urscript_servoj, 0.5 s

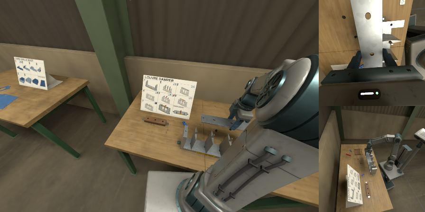R joints 40 3 5 118 -1 59 67, 368 -220 221, 0 0 -100, -98 22 0, 58. Torso joints 464. Base. Camera 6 153 680, 72 3 -69, 4 -100 0
servoj([0.7067, 0.0564, 0.0903, 2.0537, -0.0088, 1.0321, 1.1764])
rq_move(121)
set_torso([0.464])
set_base([0.000, 0.000, 0.0000])

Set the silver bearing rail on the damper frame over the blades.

servoj([0.6313, -0.1583, 0.1532, 2.2909, 0.0280, 1.0140, 1.2927])
rq_move(144)
